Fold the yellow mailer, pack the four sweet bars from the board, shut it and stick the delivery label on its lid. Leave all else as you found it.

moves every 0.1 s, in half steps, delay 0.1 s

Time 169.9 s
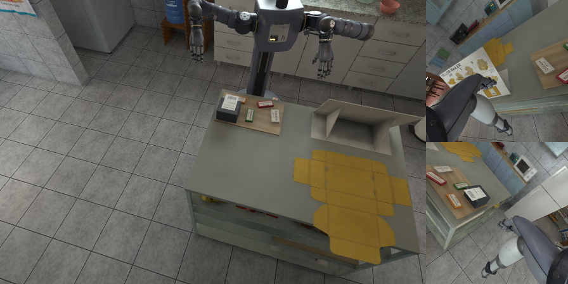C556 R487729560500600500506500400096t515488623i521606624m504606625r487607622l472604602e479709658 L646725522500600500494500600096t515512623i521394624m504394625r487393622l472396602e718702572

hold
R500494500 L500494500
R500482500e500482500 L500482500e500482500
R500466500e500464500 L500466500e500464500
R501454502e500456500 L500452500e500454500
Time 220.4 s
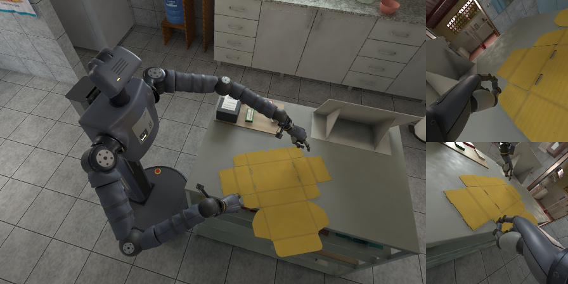C556 R522778349506600503586493551000t533578595i529610621m506540564r490538559l478537554e427748305 L616780431516598494407517534000t533422595i529390622m506460564r490462559l478463555e517718480

R501526504 L497528492
R505518507 L495518491
R508512510 L492510490
R508506512 L490506489
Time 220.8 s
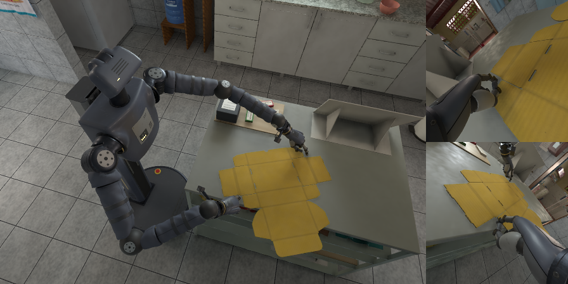C556 R523783350507600504586493550000t533578595i529610621m506540564r490538559l478537554e427750307 L615784430516598494407518533000t533422595i528390621m506460564r490462559l478463555e517720478

R506502511 L490504491e501492504
R504502505 L496502495i501501500
hold
R500500500 Li501502500
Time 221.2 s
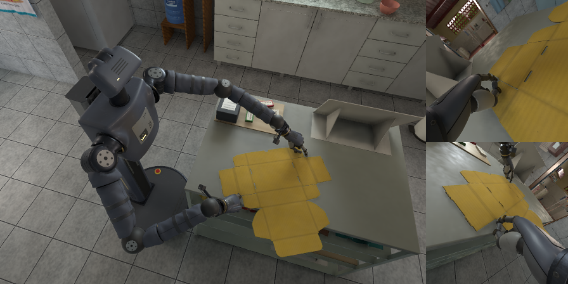C556 R523783352507600504586492550000t533578595i529609621m506540564r490538559l478537554e428750307 L614784428517598494407518533000t533422595i529389621m506460564r490462559l478463555e517719479

Ri500501500
Li501502501
Li501503501 B499500500
B497500501
B496500501
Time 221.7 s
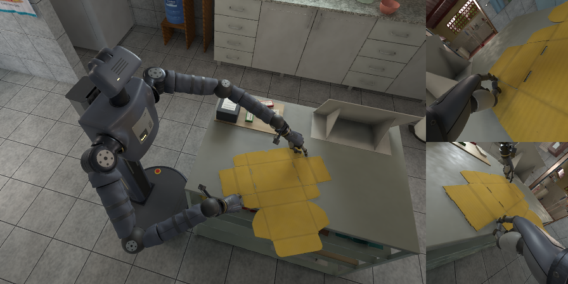C556 R523783352507600504586492550000t533578595i528611621m506540564r490538559l478537554e427750308 L613785428517598494407518533000t533422595i529389621m506460564r490462559l478463555e516719479

B495500502
Ri501499501 Li499503502 B493500502
Li499504502 B492500503
Li499504502 B491500503
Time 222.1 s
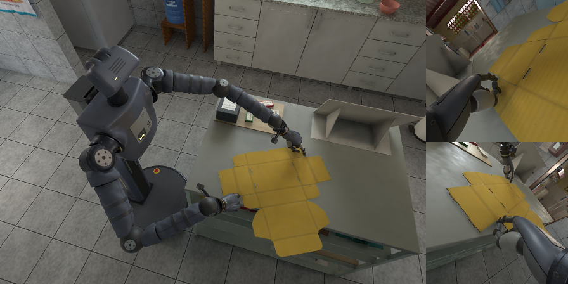C556 R521783353507600504586492551000t533578595i529611621m506540564r490538559l478537554e425750309 L610784430517598494407518533000t533422595i530389621m506460564r490462559l478463555e513719480

Ri501498500 Li499505502 B491500504
Ri501497500 B490500504
Ri501498500 B490500504
Li498504501 B490500503
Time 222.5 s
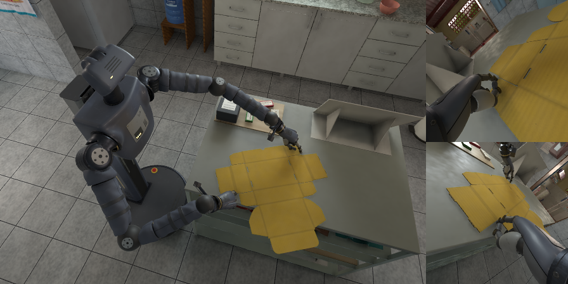C556 R518783356507600504585492552000t533578595i529609621m506540564r490538559l478537554e423750310 L606784434517598494407518532000t533422595i530389621m506460564r490462559l478463555e509719483

B490500503
Li499504501 B490500503
B491500503
B491500503
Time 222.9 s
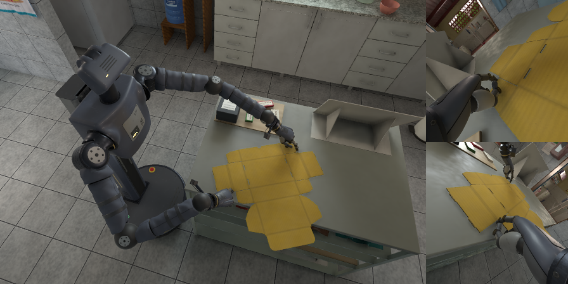C556 R514783359507600504585492553000t533578595i529610621m506540564r490538559l478537554e420750312 L602784438517598494407518531000t533422595i528390621m506460564r490462559l478463555e504719486

B492500503
B493500503
B494500502
Ri500500501 B495500501
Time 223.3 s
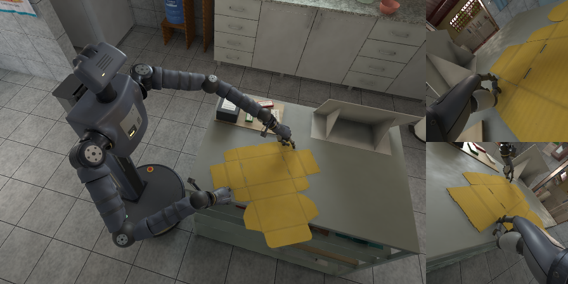C556 R512783361507600504584492553000t533578595i529609621m506540564r490538559l478537554e418750313 L599784440517598494406518530000t533422595i529390621m506460564r490462559l478463555e501719488

Ri499500500 B496500501
Li500504502
Ri500501499 B498500501
Ri501500500 B491500503
